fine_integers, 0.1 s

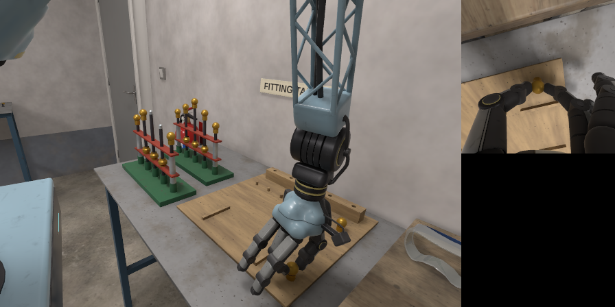R 575 14 49, -5 1 -100, -98 17 5, 18, tips 0 -22 175, 30 107 170, 0 19 177, -30 107 170. Camera 219 -256 466, 52 78 -36, 84 -54 4
57548,1367,4915,20088,-23767,-682,1841,0,-2250,17485,3034,10687,16965,0,1921,17705,-3034,10733,17036

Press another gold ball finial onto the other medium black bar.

57528,1653,6000,20089,-23766,-683,376,0,866,15935,3034,9879,17421,0,-2767,14808,-3034,10335,17262
